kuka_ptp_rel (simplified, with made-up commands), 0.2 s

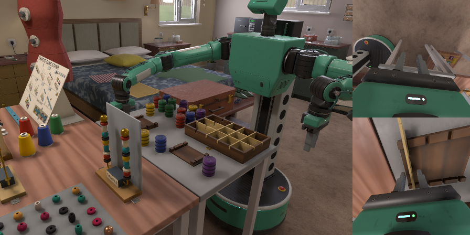R joints 80 22 -84 47 82 -85 111, 788 -240 39, 0 0 -100, -100 -7 0, 32. L joints 90 87 -88 115 91 -91 -58, 450 492 150, 0 0 -100, 100 6 0, 32. Torso joints 550. Base. Camera 1320 802 591, -58 -70 -41, -78 63 4

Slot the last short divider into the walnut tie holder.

R: PTP_REL {A1 -0.03, A2 -0.15, A3 0.02, A4 -0.20, A5 -0.03, A6 0.03, A7 -0.05}
